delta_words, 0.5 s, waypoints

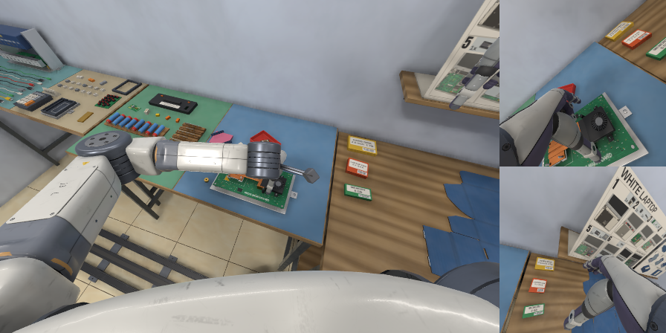R 416 197 325, 0 100 0, 73 0 68, 96, tips 15 -12 123, 21 106 124, 4 106 125, -13 107 122, -28 104 102. L 78 486 318, 0 100 0, -36 0 -93, 70, tips 15 11 123, 15 -104 124, 6 -44 74, -10 -40 66, -21 -39 60. Base. Head -5 54. Camera 564, 0 81 59, 100 0 0

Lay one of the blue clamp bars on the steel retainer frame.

R right 0 L left 71 away 80 tipaway 1 cw 18 close 19t500488501i500513501m500500500r500500500l500500500 B500500500
